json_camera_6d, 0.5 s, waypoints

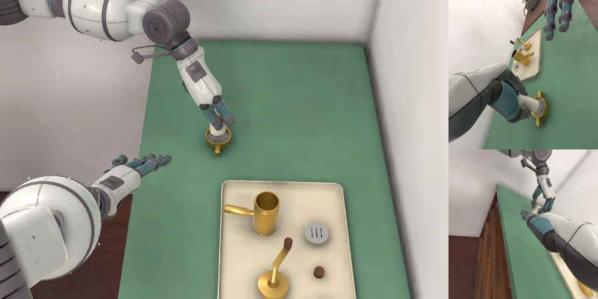R -207 123 1277, 8 51 85, 54 -74 40, 33, tips 73 128 92, 37 174 124, 6 189 126. L -19 -78 1417, 32 54 78, -47 -62 63, 30, tips 22 -30 153, 30 -80 155, 6 -81 154. Base. Camera 1937, 1 -63 -77
{"right": {"position": [-0.207, 0.123, 1.277], "rotation": [-0.838, -0.431, 0.336, 0.541, -0.742, 0.397], "gripper": 0.033, "thumb": [0.073, 0.128, 0.092], "index": [0.037, 0.174, 0.124], "middle": [0.006, 0.189, 0.126]}, "left": {"position": [-0.019, -0.078, 1.417], "rotation": [-0.821, 0.567, -0.059, -0.473, -0.620, 0.626], "gripper": 0.030, "thumb": [0.022, -0.030, 0.153], "index": [0.030, -0.080, 0.155], "middle": [0.006, -0.081, 0.154]}, "base": [0.000, 0.000, 0.000]}

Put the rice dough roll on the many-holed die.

{"right": {"position": [-0.206, 0.123, 1.277], "rotation": [-0.838, -0.431, 0.336, 0.541, -0.742, 0.397], "gripper": 0.033, "thumb": [0.073, 0.128, 0.092], "index": [0.038, 0.177, 0.119], "middle": [0.006, 0.189, 0.126]}, "left": {"position": [-0.019, -0.067, 1.433], "rotation": [-0.821, 0.568, -0.059, -0.473, -0.619, 0.627], "gripper": 0.015, "thumb": [0.022, -0.037, 0.152], "index": [0.030, -0.076, 0.154], "middle": [0.006, -0.079, 0.154]}, "base": [0.000, 0.000, 0.000]}
